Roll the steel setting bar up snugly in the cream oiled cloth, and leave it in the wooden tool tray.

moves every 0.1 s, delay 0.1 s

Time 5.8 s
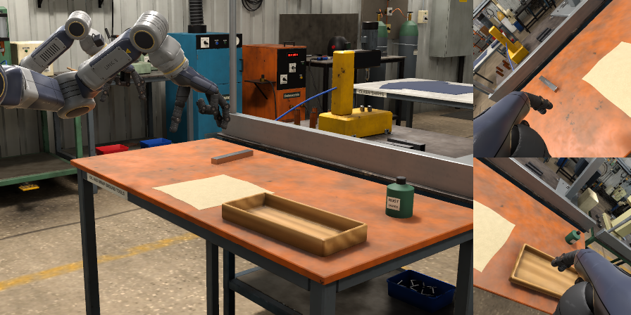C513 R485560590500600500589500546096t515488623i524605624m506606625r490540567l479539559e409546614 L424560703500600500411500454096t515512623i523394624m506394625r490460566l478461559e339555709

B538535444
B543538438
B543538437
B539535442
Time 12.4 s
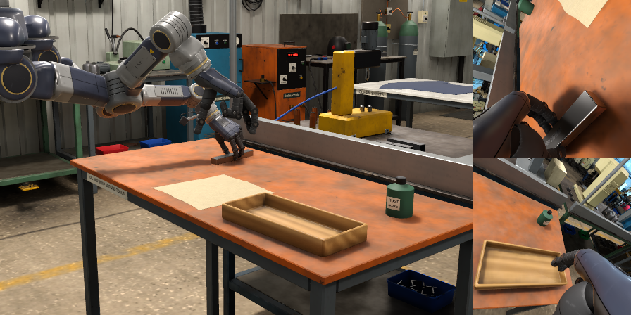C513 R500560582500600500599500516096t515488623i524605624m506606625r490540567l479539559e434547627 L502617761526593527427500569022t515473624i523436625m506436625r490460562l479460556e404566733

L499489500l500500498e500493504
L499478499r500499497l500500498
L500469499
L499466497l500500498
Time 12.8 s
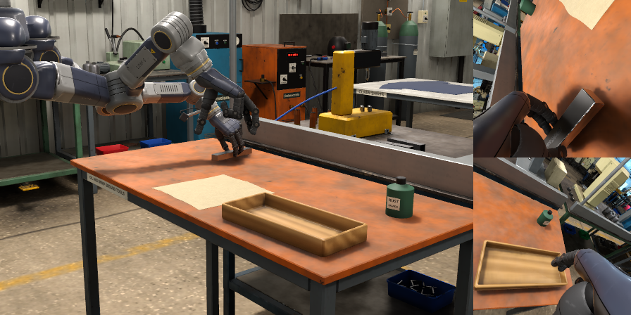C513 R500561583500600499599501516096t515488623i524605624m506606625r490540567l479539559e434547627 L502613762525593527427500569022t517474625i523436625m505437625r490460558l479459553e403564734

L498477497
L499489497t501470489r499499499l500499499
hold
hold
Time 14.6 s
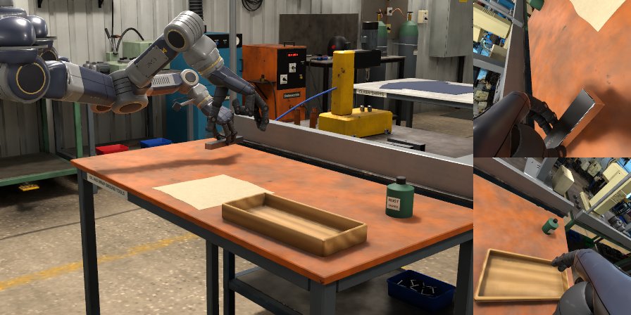C513 R508560591500600499597500525096t515488623i524605624m506606625r490540567l479539559e439546629 L494606769523593529421500561022t516473624i523436625m505437626r490458556l478458551e397562734

Lt499471490i498515495m500514494r500499500 B522469563
B520471559
B516476550
B512483536
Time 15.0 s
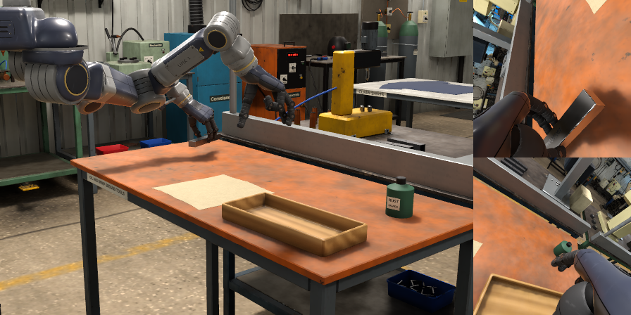C513 R524561608500600500590500543096t515488623i524605624m506606625r490540567l479539559e448546633 L476606780517593533411500545022t515474624i523436625m506437626r490457556l478458551e387562728

B506491519
hold
hold
hold
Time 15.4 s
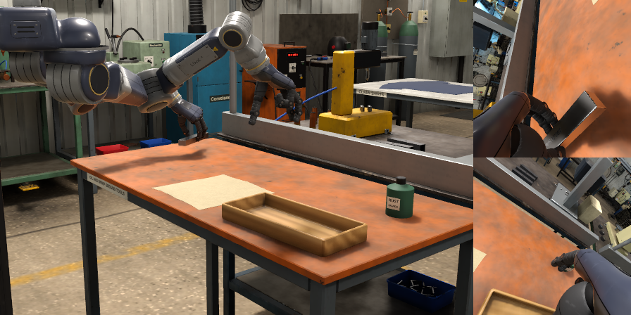C513 R528561616500600499587501549096t515488623i524605624m506606625r490540567l479539559e451546635 L468606784515593534408500539022t515474625i523437625m506437626r490457556l478458551e383562726

hold
hold
R500502499500499500500t500504501i500493501m500496500 L512497478500494500500
R498503501500497500500t500512501i500485501m500488500 L522498460500487500500
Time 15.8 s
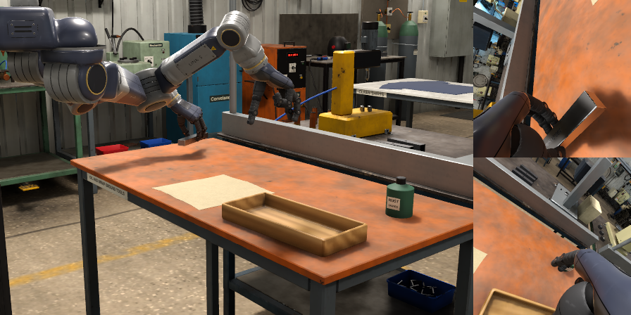C513 R528561616500600499587500549096t515488623i524605624m506606625r490540567l479539559e451546635 L468606784515593534408500539022t515474625i523437625m506437626r490457556l478458551e383562726

R497503501501497500500t500511501i500486501m500488500 L526497451500486500500
R498504500501497500500t500513500i500489500m500488500 L526496453501486500500
R498504501500497500500t500512500i500489500m500488500 L527498453501485500500e509507494
R499504502500497500500t500513500i500489500m500488500 L527498453500485499500t502470489i498513495e514505495
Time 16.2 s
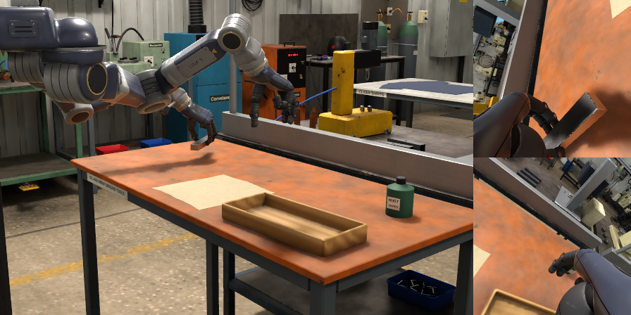C513 R527562617500600500585500553076t515500624i524590626m506593625r490540567l479539559e450547635 L479607766507593537402500520022t514474625i523437625m506437626r490457556l478458551e381570722

R498504502500497500500t500513500i500490500m500488500 L527498454500486499500e520505493
R498504501500497500500t500504500i500495500m500495500 L527498454500486500500e527503492
R498504501501497500500t500503500i500497500m500495500 L527497454500485500500e531501490
R498504501501497500500t500498500m500499500 L527497454500485500500e535499488
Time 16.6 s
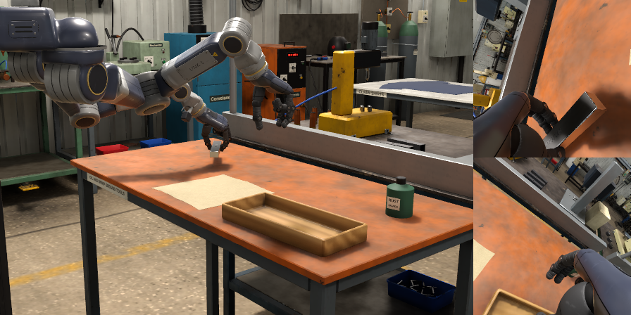C513 R527564618500600499582501557049t515515624i524577626m506580625r490540567l479539559e450548635 L491608746499593538400500498022t514474625i523437625m506436626r490457556l478458551e389572719

R498503501500497499500t500506499i500496499m500496499r500500499 L526498454500485500500e538497485
R498504501500497500500t500502500i500499500m500498500 L526498455500485500500e540494482
R498504501501497500500t500507499i500497499m500496499 L527497455500486500500e542492479
R498504501501497500500t500500501i500502500m500500501 L527497455501486500500t503471489e544490475
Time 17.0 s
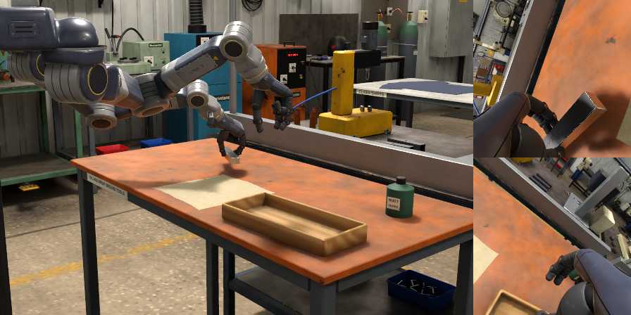C513 R526566620500600500580500561043t515517624i524574625m506576625r490540566l479539559e449549635 L502608727491593536403500475022t514474624i523437625m506436626r490457556l478458551e405572712

R498504502500497500500 L526498455501485500500e544488470
R498503502500497500500m500501500 L526498455500485500500e543485465
R498503501500497500500t500499500 L526498455500486500500e542481460
R498504501500497500500 L524500458501487500500
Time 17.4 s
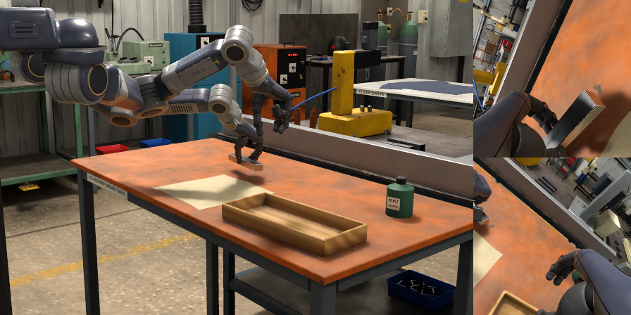C513 R526568621500600500577500564044t515517625i524576625m506576626r490540566l479539559e449550635 L514609707482593533411499454022t515473624i523436625m506436626r490457556l478458551e424567699

R498504502500497500500 L517507469501490499500
R497503503501497500500 L509515481500495499500
R497503503501497499500 L503516493500498500500
R497503503500497499500 L500513498
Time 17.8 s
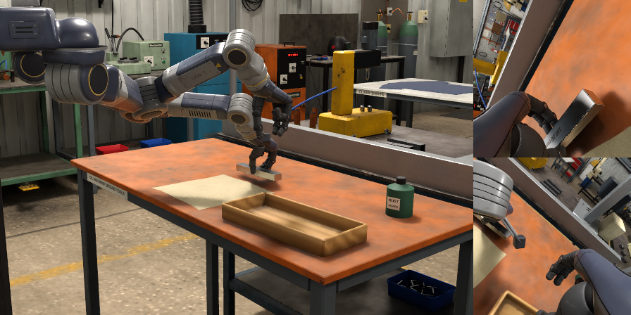C513 R526570622500600501574500568044t515517625i524576625m506576625r490540566l479539559e448551635 L523613693478593531419500441022t516473624i523436625m506436626r490457556l478458551e435562683

L498506500
R498500500
hold
hold
